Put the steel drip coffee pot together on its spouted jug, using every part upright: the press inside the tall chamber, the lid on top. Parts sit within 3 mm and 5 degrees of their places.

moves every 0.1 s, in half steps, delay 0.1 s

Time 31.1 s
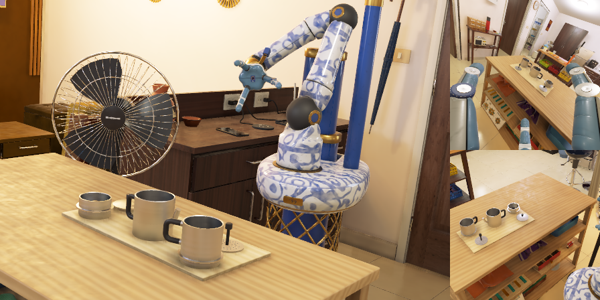C512 R529557732493516402401512509142t500418647i571541647m429541647e597501775

hold
B503500500
B511500500
B521500500
B530501500
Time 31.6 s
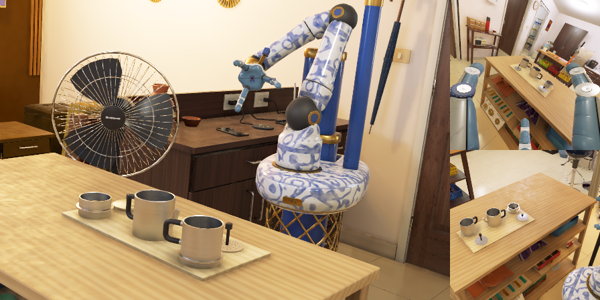C512 R527557729493516402401512509142t500418647i571541647m429541647e596501773

B538501500
B543501500
B546501500
B547501500
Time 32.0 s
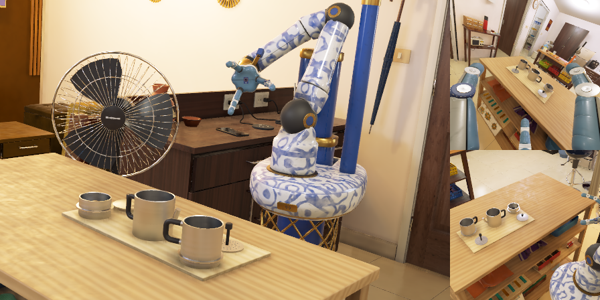C512 R522557712493516402401512509142t500418647i571541647m429541647e591501758

B544501500
B539501499
B532500499
B523500500
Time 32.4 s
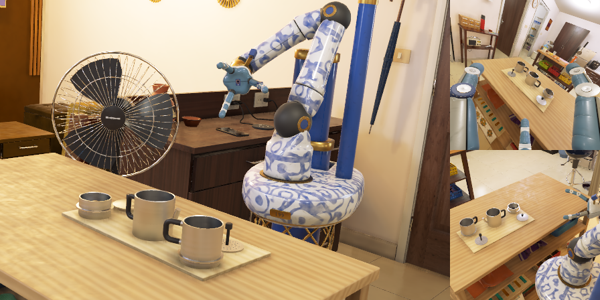C512 R516557695493516402401512509142t500418647i571541647m429541647e585501740

B513500500
hold
hold
hold
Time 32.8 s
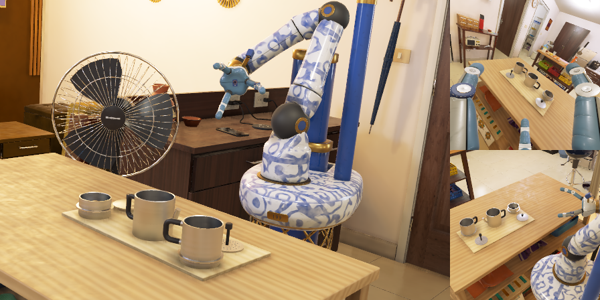C512 R514557690493516402401512509142t500418647i571541647m429541647e583501733

hold
R498490480504496506500t500503500i498499500m502499500
R497482458510490512500t500508500i493496500m507496500
R495490434514486518500t500512500i490494500m510494500
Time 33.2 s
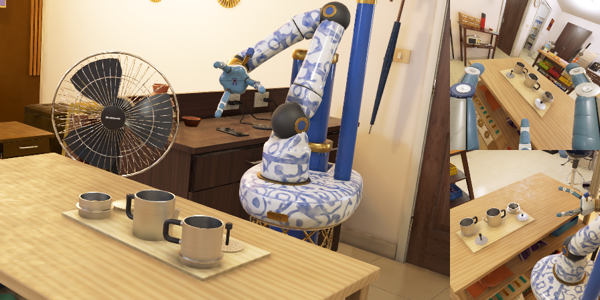C512 R514556687495519402401509507142t500420647i570540647m430540647e583501733

R494502416516482524500t500511500i491495500m509495500
R494512406517480526500t500508500i493496500m507496500
R494516406516480524500t500505500i497498500m503498500
R492520406516482524500t500499500i499500500m501500500
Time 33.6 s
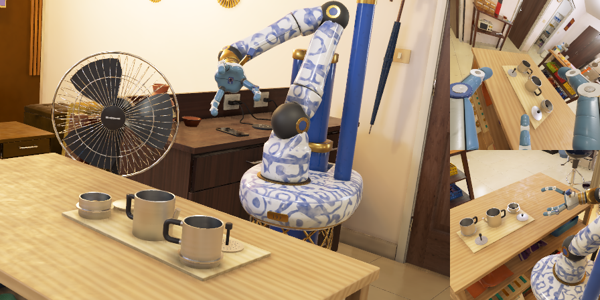C512 R512557669505532405401492492119t500433647i559534647m441534647e582501733

R492520404519482526500t500501501i490495501m510495501
R494520404519482526500t500497500i499500500m501500500
R496520404517480526500t500502500i498499500m502499500
R496520404517480526500t500512500i488493500m512493500
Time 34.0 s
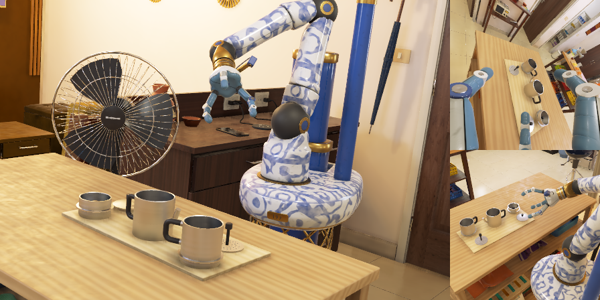C512 R511562649512547412406476475112t500432647i554532648m446532648e573497729

R494520404519482526500t500502499i502501499m498501499
R494520404519482528500
R496520404517480526500m492504499
R496520404517480526500
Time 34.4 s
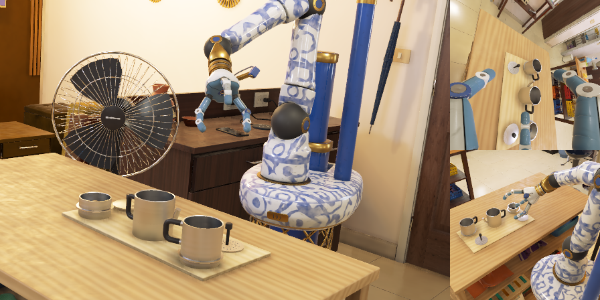C512 R509567628514561422417464457111t500436647i554532647m446532647e562494719

R494522404517482526500
R496522404517482526500
R496520404519480526500
R496520404519480526500
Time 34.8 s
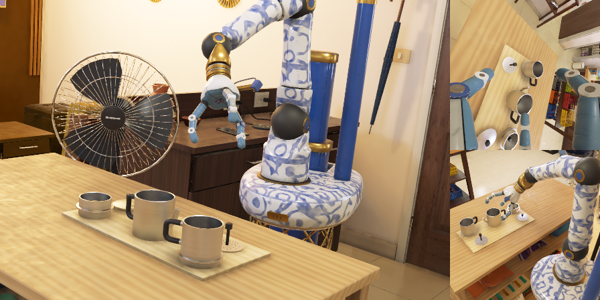C512 R508572608513574434433458439114t500435646i556533647m444532647e553493704

R496522404517480526500
R498522402517480526500
R498522402517480528500
R498524404517480528500
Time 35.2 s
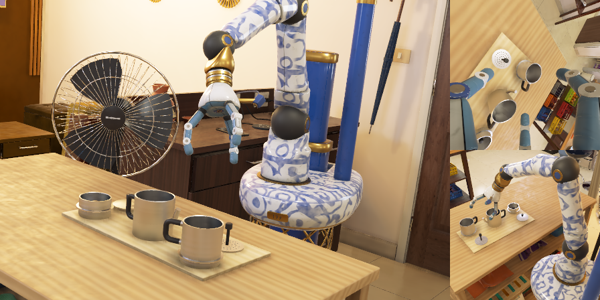C512 R506577587507585448452457424114t500435646i556533646m444532647e546496685

R496526406517482526500
R496532406517482526500
R498538412517480526500
R499546430514482524500
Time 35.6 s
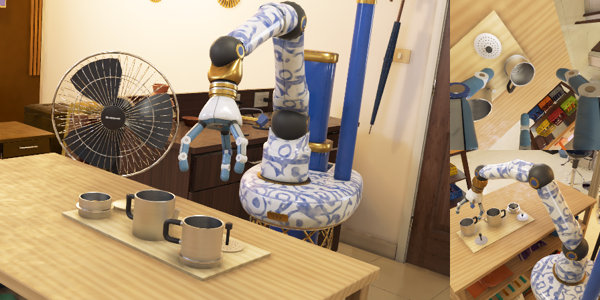C512 R504583567498592461472462412114t500435646i556533646m444532647e543506664

R497552452512486520500
R498540476506492512500
R500524492502496506500
R500512500
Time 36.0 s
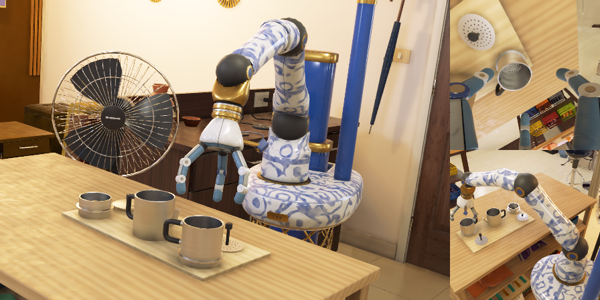C512 R504592558490594468484467407114t500435646i556533646m444532647e543516651

hold
hold
hold
hold
R488516502t500506500i497498500m502499500
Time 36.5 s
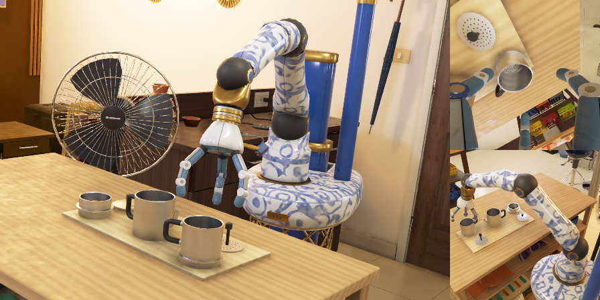C512 R504593558490594468485467407114t500435646i556533646m444532647e543516650

R478534504t500508500i496497500m504498500
R484546502i495497500
R494552502t500502500i495497500m504497500
R500552502i495497500m504497500
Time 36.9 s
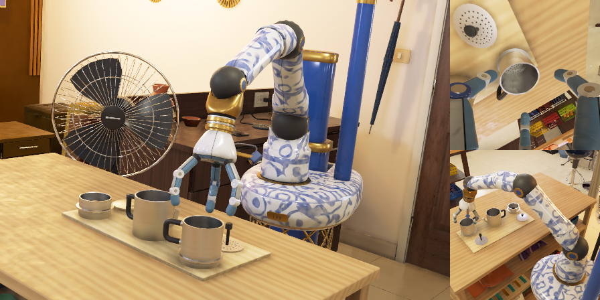C512 R501599559490594468485467407105t500441646i553531646m447531647e541518649

R500544500i495497500m504497500
R500532500t500502500i495497500m505498500
R500520500t500503500i495497500m505498500
R500510502t500504500i495497500m505498500
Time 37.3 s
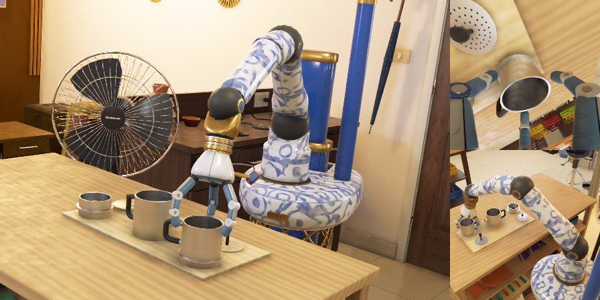C512 R501609559490594468485467407097t500442646i548528646m451528647e540520646

Rt500504500i495497500m504497500
Ri496497500m504497500
Rt500503500i496497500m504497500
Rt500504500i499500500m504498500
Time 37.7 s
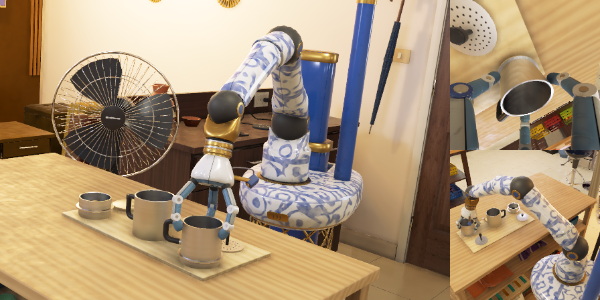C512 R501610559490594468485467407086t500446646i542524646m457525647e540521646

Rt500505500m501500500
Rt500505500i500501500m500501500
Rt500505500
Rt500508499i488493498m512493498
Rt500517497i476485494m525485494
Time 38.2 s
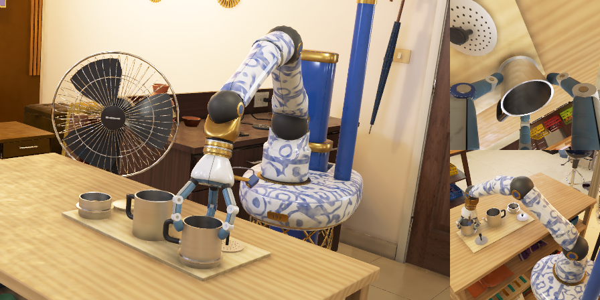C512 R501610559490594468485467407083t500451646i542525646m457525647e540521646

Rt500525495i467480489m534480489
Rt500525494i468482489
hold
hold
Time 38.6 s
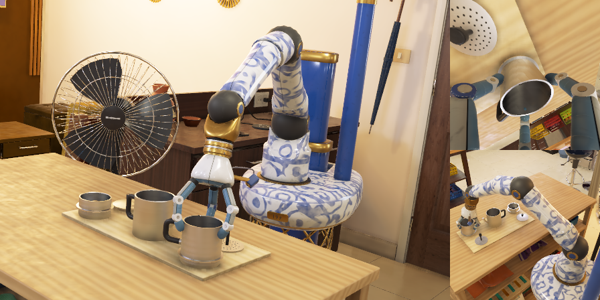C512 R501610559490594468485467407078t500453646i541522646m459523646e540521646

R500474500498504500500
R498444502498508500500i468483490
R492416510500510500500
R482404520500514500500
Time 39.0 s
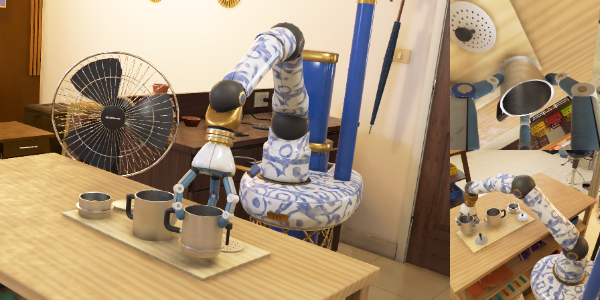C512 R500602560489594468481466408077t500453646i541523646m459523646e541519648

R467410537500516500500
R453424553502518500500
R441448565502518500500i467484490m532483490
R431468573500516500500
